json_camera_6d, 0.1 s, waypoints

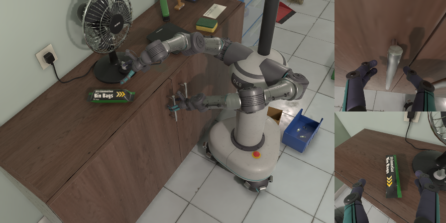R -163 -144 1199, -74 39 55, 7 -76 65, 81, tips 0 -47 96, 8 45 97, -8 45 97. L 26 -35 1415, -66 1 75, 55 -67 50, 42, tips 0 27 97, 8 -26 97, -8 -26 97. Camera 1728, -10 -65 -75
{"right": {"position": [-0.163, -0.144, 1.199], "rotation": [-0.672, -0.516, -0.531, 0.074, -0.760, 0.646], "gripper": 0.081, "thumb": [0.000, -0.047, 0.096], "index": [0.008, 0.045, 0.097], "middle": [-0.008, 0.045, 0.097]}, "left": {"position": [0.026, -0.035, 1.415], "rotation": [-0.503, -0.746, -0.437, 0.554, -0.666, 0.499], "gripper": 0.042, "thumb": [0.000, 0.027, 0.097], "index": [0.008, -0.026, 0.097], "middle": [-0.008, -0.026, 0.097]}}

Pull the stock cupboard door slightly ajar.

{"right": {"position": [-0.163, -0.144, 1.199], "rotation": [-0.672, -0.516, -0.531, 0.073, -0.760, 0.646], "gripper": 0.082, "thumb": [0.000, -0.046, 0.096], "index": [0.008, 0.045, 0.097], "middle": [-0.008, 0.046, 0.097]}, "left": {"position": [0.010, -0.044, 1.425], "rotation": [-0.503, -0.742, -0.444, 0.543, -0.671, 0.505], "gripper": 0.042, "thumb": [0.000, 0.027, 0.097], "index": [0.008, -0.026, 0.097], "middle": [-0.008, -0.026, 0.097]}}
